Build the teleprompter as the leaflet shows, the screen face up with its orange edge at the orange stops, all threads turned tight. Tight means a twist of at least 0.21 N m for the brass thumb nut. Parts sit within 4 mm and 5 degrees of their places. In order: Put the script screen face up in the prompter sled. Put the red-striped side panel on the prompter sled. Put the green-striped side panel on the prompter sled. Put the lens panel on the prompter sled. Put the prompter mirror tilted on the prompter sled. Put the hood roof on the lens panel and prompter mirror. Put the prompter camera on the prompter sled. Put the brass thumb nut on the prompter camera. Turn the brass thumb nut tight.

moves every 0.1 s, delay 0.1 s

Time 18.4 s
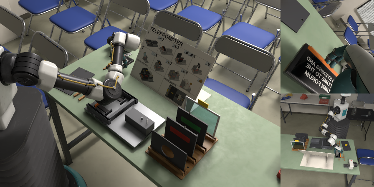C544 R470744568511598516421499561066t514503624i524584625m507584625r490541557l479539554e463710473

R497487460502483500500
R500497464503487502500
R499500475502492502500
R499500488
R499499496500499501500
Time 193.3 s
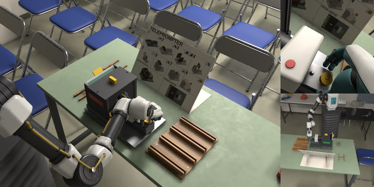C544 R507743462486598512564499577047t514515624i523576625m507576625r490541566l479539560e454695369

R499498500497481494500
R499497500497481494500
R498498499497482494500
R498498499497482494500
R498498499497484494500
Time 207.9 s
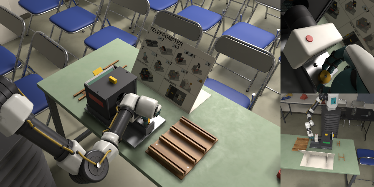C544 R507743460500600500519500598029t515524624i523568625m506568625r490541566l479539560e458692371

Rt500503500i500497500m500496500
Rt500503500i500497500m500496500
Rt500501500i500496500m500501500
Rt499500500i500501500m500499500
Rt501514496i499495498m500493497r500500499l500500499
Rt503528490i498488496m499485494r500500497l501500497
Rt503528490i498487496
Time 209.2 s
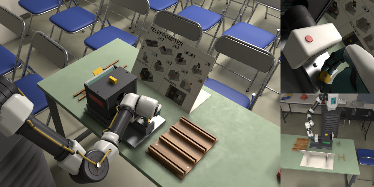C544 R507743461500600500519500598019t514529624i523563625m507563625r490541559l479540554e458692371

R498498500500502500500t505532487l500501498
R498498500500505500500t505532486i498484494m499483492
R499498500500509500500t506536483i498482493m500482491r500501499
R499498500500512500500m500481491l500501499
R499498500500514500500r500501499
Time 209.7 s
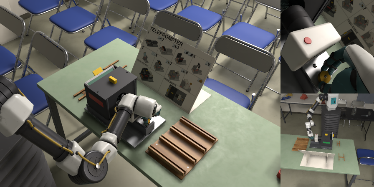C544 R507743461500600500526500596019t514530624i524563625m507563625r490542557l478541552e458693370

R499498500500515500500t506536483r499501499
R499498500500515500500
R499499500500516500500t505529488i497488495m497483492
R500499500499516499500i497488496
R500498499499515499500t506532486i497487495m498481491
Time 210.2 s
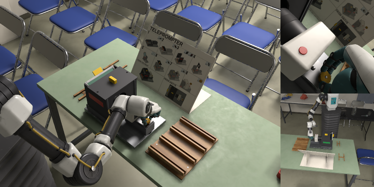C544 R506743461499600501549499587018t514530624i524561624m506564626r490543556l478542551e453696371

R501498499499515500500t508536483i497485494m499479489
R501498499500515500500
R501498499500516500500m500478489
R500498499500516499500m503482491
R500498499499516500500
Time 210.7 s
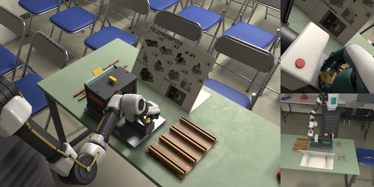C544 R507743461500600501568500573017t514531623i524562625m506563625r489543556l478542551e449700374

R498498500499515500500
R499498500499515500500i496482493
R500498499500516499500
R500498499500516500500t512535483m501480490
R500498499499516500500
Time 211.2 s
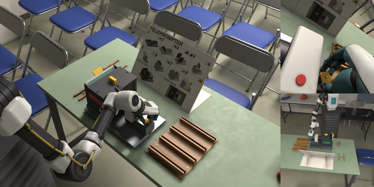C544 R506743461500600501584500554016t510531623i524561624m505563625r489543556l478542551e444704379

R500498499499516500500t514535483
R498498500500516500500
R498498500500516500500
R498498500500515500500t515536483
R498498500500514500500
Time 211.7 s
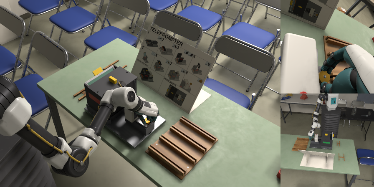C544 R507743460500600500595500532017t510531623i524562625m511563625r489543556l478542551e440706385

R498498501500512500500t517536483m494479490
R498498501500509500500
Rt519536482
R498498502500502500500i496480492m502488494
Ri496478491m503492496
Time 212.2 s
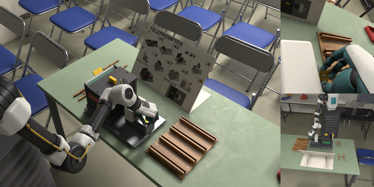C544 R507743460500600500598500518013t511532623i524564625m502556623r489543556l478542551e437707389

hold
Rt512515494i499495498m500506499
Rt505479501i499509500m499508499
Rt505478501i497508499m499508499
Rt504478501i496508499m499508499
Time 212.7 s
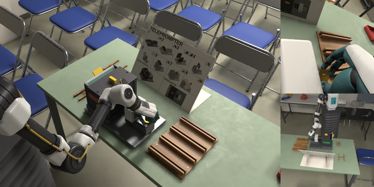C544 R507742460500600500598500518026t517525623i525569625m504562622r489543556l478542551e437707389

Rt500491500i500507500m500508498
Rt501503500i502503501m500508498
Rt501507500i501501501m500511502
R499498499t502506501i499499501m500506504
Ri498500500m501502503
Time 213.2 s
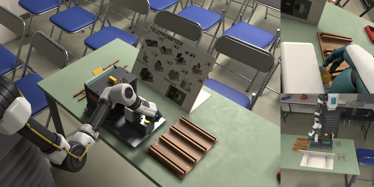C544 R507743461500600500598500518046t519516624i524576625m503576622r489543556l478542551e437707390

Rm501499502
Ri499500500
Rt500499500i499500500m500500501
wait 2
R499498500500496500500t495501500i502500500m502500501r501498510l501497509
R499498500500492500500
R499498500500486500500i502500500m502500500
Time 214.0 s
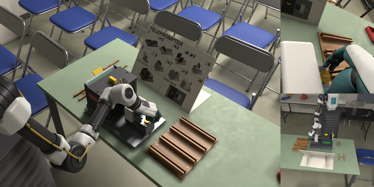C544 R507742461500600500598500520045t517517625i522576626m505577625r490541561l479539555e437707390

R499499500500482500500l500500502
R499499500500479500500
R499498500500479500500
R499498500500479500500
R499498500500479500500
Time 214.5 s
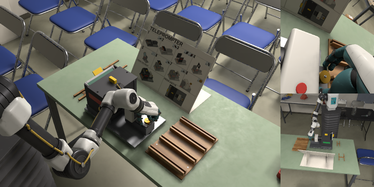C544 R507743461500600500587500549044t515518625i524576626m506577625r491541566l479539560e442705382

R498499500501478500500
R499498500501478500500
R499498500500479500500
R499498500500479500500
R499498500500479500500
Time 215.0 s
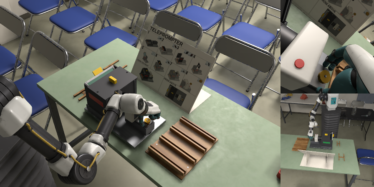C544 R507743461500600500565500576044t515518625i524576626m506577625r491541566l479539560e448701374

R499498500500478500500
R499498500500478500500
R499499500501479500500
R500498500501480500500
R499498500500483500500
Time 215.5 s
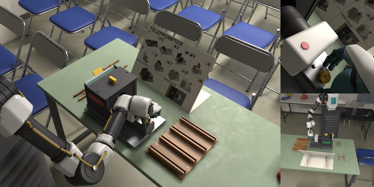C544 R507743461500600500535500594044t515518625i524576626m506577625r491541566l479539560e455695370

R499498501500487500500
R499499501500492501500
R499498500500496501500
R499498500
hold
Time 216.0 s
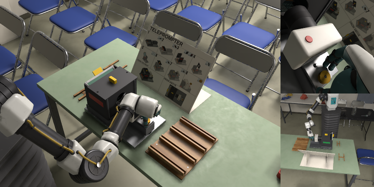C544 R507742461500600500519500598044t515518625i524576626m506577625r491541566l479539560e458692371

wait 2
Rt500506500i500494500m500495500
hold
Rt500506500i500494500m500495500
Rt500505500i500494500m500495500
Rt500505500i500494500m500495500
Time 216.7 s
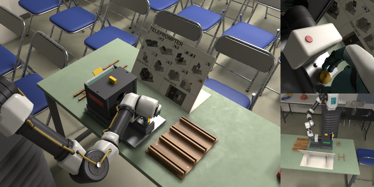C544 R507742461500600500519500598032t515524625i524570626m506571625r491541566l479539560e459692371

Rt500505500i500494500m500495500
Rt500506500i500494500m500495500
Rt500506499i500499499m500495500
Rt500501499m500495500
Rt501516495i499490497m500494497r500500499l500501499
Rt503530489i498482495m499488494r499500497l501500497
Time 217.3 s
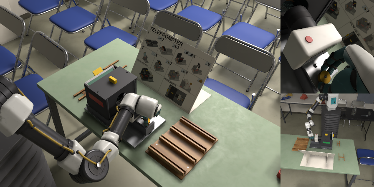C544 R507742461500600500519500598022t515528625i524566625m506565626r491541566l479539560e459692371

Rt503531488m499487494l501500497
Ri497484495r500500497l501500497
Rt504530488r500500497l501500497
Rt505530488i496484494m500487494
Rt505531487m500486494r500500497l500500498
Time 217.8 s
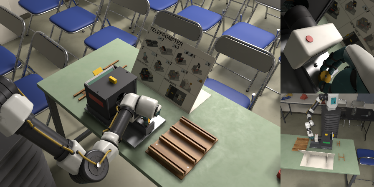C544 R507743461500600500519500598018t514531624i525563626m506564625r490541562l479539556e458692371

Ri496483494l500500498
Rt505533486m500485493r500501497
R499498500500503499500t506533485i496482493l500501498
R499498500500507499500t506534485r500501498
R499498500500511500500t506536483i495480492m499484492
R499498501500514500500t507539481i495479491m498482491r500501499l500501499
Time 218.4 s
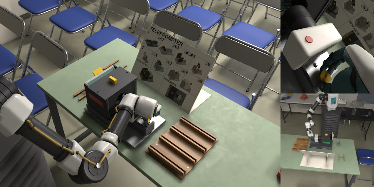C544 R507743460500600500523500597018t514531624i525562626m507564625r490541557l479540552e458692370

R500498501500515500500m498481491
R500498500500515499500t510539481r499501499l500501499
R501498500500515499500t512539481r499501499
R501498500500516499500
R501498500499516500500
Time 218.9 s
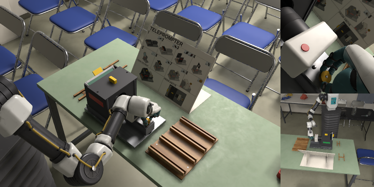C544 R506743461500600501544499590017t510531624i525562625m504564625r490542556l478541551e454696370

R500498500499516500500t514539480
R500498500499516500500
R500498500500516499500t517539481
R500498500500516499500
R499498500500516500500t518538481i494478491
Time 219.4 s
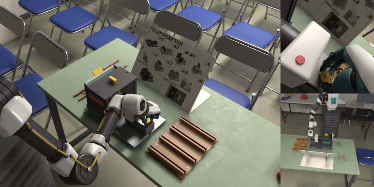C544 R507743461500600500565500576015t508532623i526562625m504563624r490543556l478541551e449700373

R499498501500516500500
R499498501499516500500t519538480i495476490m501485492
R499498500499516500500i498476490m501486493
R498498501500516500500t520539480i497475489
R498498502500516500500i492475488
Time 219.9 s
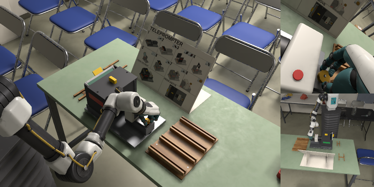C544 R507743460500600500581500558014t508533623i527563626m505560624r490543556l478541551e444703378

R497497503500515500500i490474488
R497497504500515500500t520537480i486474487
R498497504500515500500
R499497503500516500500i493473488
R497497504500515500500i493472487m501490495
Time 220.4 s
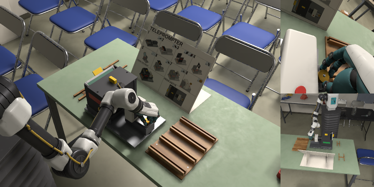C544 R507743460500600500593500536012t509534623i526563626m505558623r490543556l478541551e440706384

R496497505500513500500m501498499
R496497506501511500500t510533483i499477491m500497498
Rt510535482i496474490m500494498
hold
R496498507500500501500t514527486m500492497
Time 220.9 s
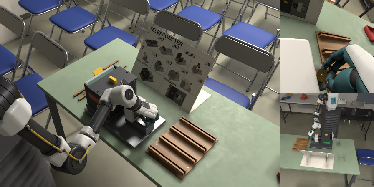C544 R507743459501600500598499517000t505544619i526564626m506552620r490543556l478541551e437707389

Rt513525487i489477491m499489495
Rt513524487m498486493
Ri491477491
Rt505485505i506505500m497511502l500501500
R494501505t503471505i504507500m498510501
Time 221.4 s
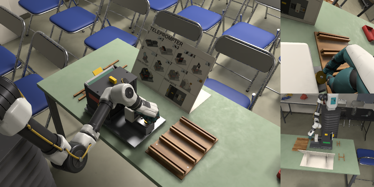C544 R508742459501600499599499516000t506548619i518561626m506556623r490543556l478541551e438707390

Rt503470506i505507500m498510501
Rt508465506i506506499m499511501
Rt509470501i507509500m499511501
Rt501486499i501507500
Rt497502499i496505500
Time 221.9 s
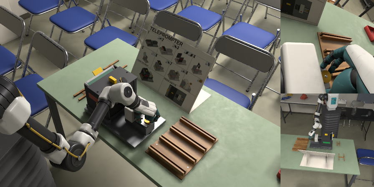C544 R506742461500600500598500517045t512513625i529571626m504573625r490543556l478542551e437707391

Rt496510500i495502500m500501500
Rt498510500i495501500
Ri496501500
hold
hold
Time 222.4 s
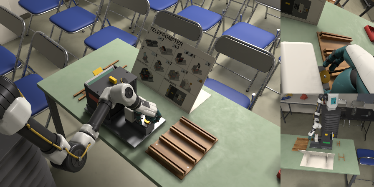C544 R507742461500600500598500517045t509517624i522576626m504577625r490543556l478542551e437707390

hold
R499491500
R499482499
R500473495
R501472487
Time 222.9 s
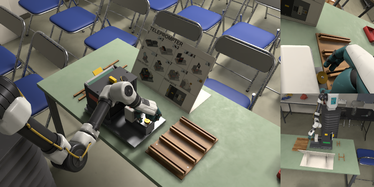C544 R507739460500600500598500517044t509518624i521577626m504577625r490543556l478542551e438707390

R503479472
R505489460
R505497456
R504498462
R502498474
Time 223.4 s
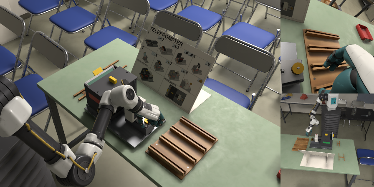C544 R509733445500600500598500517044t509518624i521577626m504577625r490543556l478542551e447701373

R501498484
hold
R499499498
hold
hold
